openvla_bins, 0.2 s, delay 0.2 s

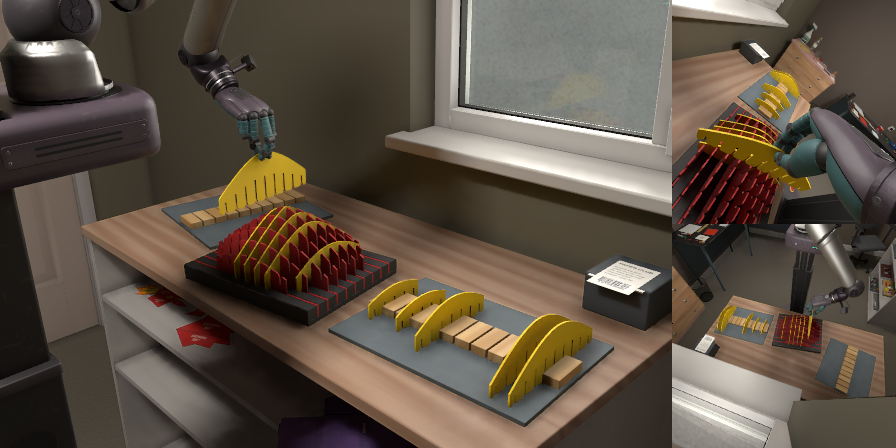R -146 -140 1395, 15 95 28, 76 7 -65, 0, tips 15 40 124, 24 53 125, 6 54 125, -10 43 56, -22 42 51. Base. Camera 632, -4 -93 -37

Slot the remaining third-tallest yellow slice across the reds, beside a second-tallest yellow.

128 128 128 128 128 128 0 128 128 128 128 128 128 128 128 128 128 128 128 128 128 128 128 128 128
